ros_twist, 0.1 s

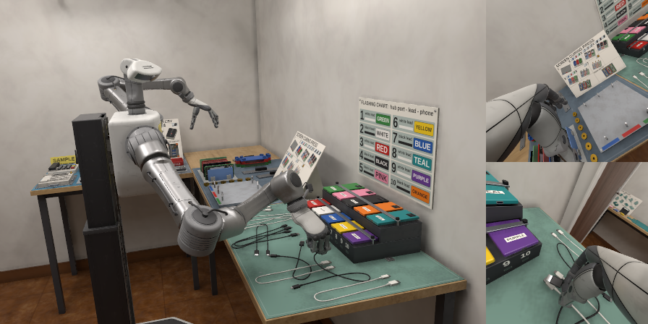R 555 -470 48, 10 16 -98, 34 -93 -12, 0, tips 19 44 123, 19 57 123, 7 49 68, -11 46 60. L 356 448 333, 0 0 -100, -100 0 0, 104, tips 9 10 133, 25 -112 135, 6 -113 135, -11 -113 131. Base. Camera 87 -1536 633, 22 95 -24, 97 -24 -5

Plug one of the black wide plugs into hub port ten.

right_twist: {linear: {x: 0.110, y: 0.043, z: -0.049}, angular: {x: -0.01, y: -0.03, z: -1.09}}
right_gripper: {position: 0.000}
right_thumb: {thumb_x: 0.000, thumb_y: 0.000, thumb_z: 0.000}
right_index: {index_x: 0.000, index_y: 0.000, index_z: 0.000}
right_middle: {middle_x: 0.000, middle_y: 0.000, middle_z: 0.000}
right_ring: {ring_x: 0.000, ring_y: 0.000, ring_z: 0.000}
left_twist: {linear: {x: 0.000, y: 0.003, z: -0.001}, angular: {x: 0.00, y: 0.00, z: 0.00}}
left_gripper: {position: 0.104}
left_thumb: {thumb_x: 0.000, thumb_y: 0.000, thumb_z: 0.000}
left_index: {index_x: 0.000, index_y: 0.000, index_z: 0.000}
left_middle: {middle_x: 0.000, middle_y: 0.000, middle_z: 0.000}
left_ring: {ring_x: 0.000, ring_y: 0.000, ring_z: 0.000}
cmd_vel: {linear: {x: 0.000, y: 0.000}, angular: {z: 0.00}}
